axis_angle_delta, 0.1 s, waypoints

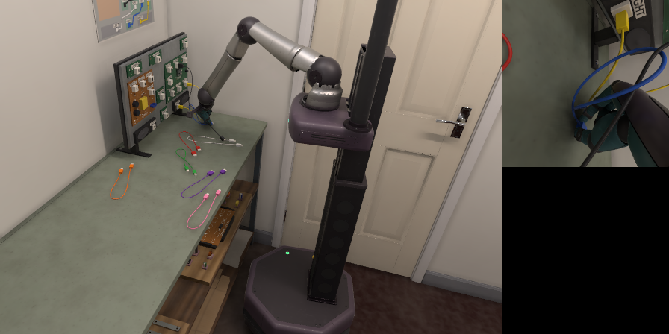R 553 -365 866, -33 -34 -88, 75 -66 -2, 0, tips 15 36 125, 16 58 127, 6 43 72, -10 40 64, -21 39 57. Base. Camera 144 1252 1667, 9 -84 -53, -99 -15 7

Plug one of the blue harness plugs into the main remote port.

position: -0.1 0.0 1.1; rotation: -0.56 0.54 -0.63 0.2; gripper: 0.0; thumb: 0.1 1.3 -0.4; index: 0.3 -1.5 -0.5; middle: 0.0 0.0 -0.3; ring: 0.0 0.0 -0.3; little: 0.1 0.0 -0.2
base: 0.0 0.0 0.0
